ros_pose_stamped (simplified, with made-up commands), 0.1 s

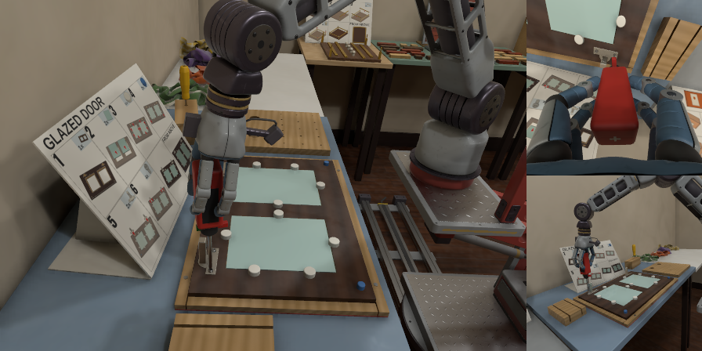R 870 380 1005, 20 4 -98, -24 97 -1, 35, tips 19 -25 146, 18 26 146, -18 25 145, -18 -23 146. Base. Camera 800 875 1356, -3 -85 -53, -100 0 5
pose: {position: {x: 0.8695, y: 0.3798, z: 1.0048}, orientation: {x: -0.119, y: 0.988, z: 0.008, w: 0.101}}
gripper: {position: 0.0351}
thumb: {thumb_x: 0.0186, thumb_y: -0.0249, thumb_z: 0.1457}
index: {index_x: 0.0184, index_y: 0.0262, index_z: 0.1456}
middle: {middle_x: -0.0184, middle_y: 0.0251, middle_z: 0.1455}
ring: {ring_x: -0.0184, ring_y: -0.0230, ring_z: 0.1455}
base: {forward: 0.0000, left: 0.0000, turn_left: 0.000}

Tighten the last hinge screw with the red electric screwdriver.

pose: {position: {x: 0.8695, y: 0.3798, z: 1.0088}, orientation: {x: -0.119, y: 0.988, z: 0.008, w: 0.101}}
gripper: {position: 0.0202}
thumb: {thumb_x: 0.0180, thumb_y: 0.0041, thumb_z: 0.1331}
index: {index_x: 0.0174, index_y: -0.0135, index_z: 0.1273}
middle: {middle_x: -0.0194, middle_y: -0.0134, middle_z: 0.1265}
ring: {ring_x: -0.0194, ring_y: 0.0143, ring_z: 0.1265}
